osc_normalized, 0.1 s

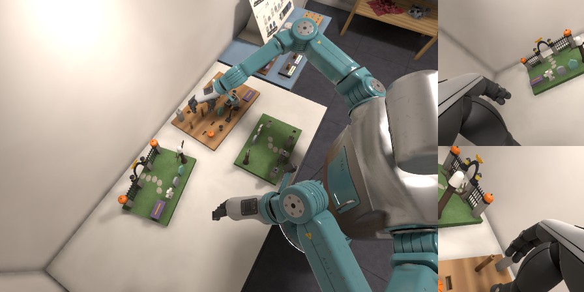R 665 -322 140, 19 1 -98, 98 8 19, 46, tips 15 16 125, 21 77 125, 4 77 125. L 535 142 322, 0 0 -100, -100 0 0, 96, tips 15 12 123, 21 -106 124, 4 -106 125. Base. Camera 576 255 941, 2 -45 -89, -100 0 -2

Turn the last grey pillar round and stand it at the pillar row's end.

[0.071, -0.017, -0.002, -0.002, -0.005, -0.105, 0.03, 0.000, 0.000, 0.000, 0.000, 0.000, 0.000, 0.000, 0.000, 0.000, 0.000, 0.000, 0.000, 0.000, 0.000, 0.000, -1.00, 0.000, 0.000, 0.000, 0.000, 0.000, 0.000, 0.000, 0.000, 0.000, 0.000, 0.000, 0.000]
